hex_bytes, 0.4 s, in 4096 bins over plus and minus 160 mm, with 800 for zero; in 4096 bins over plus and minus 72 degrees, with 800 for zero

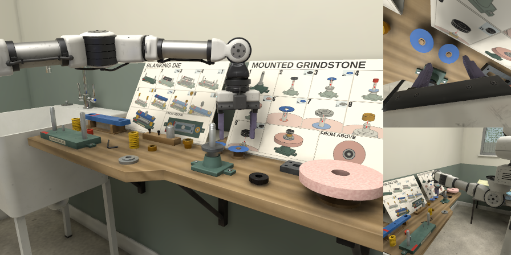R 121 207 765, 0 100 -1, 100 0 3, 74. Base. Camera 277, 0 23 97, 100 2 0

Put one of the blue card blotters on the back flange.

84683B8837F67FC7ED54D800800800
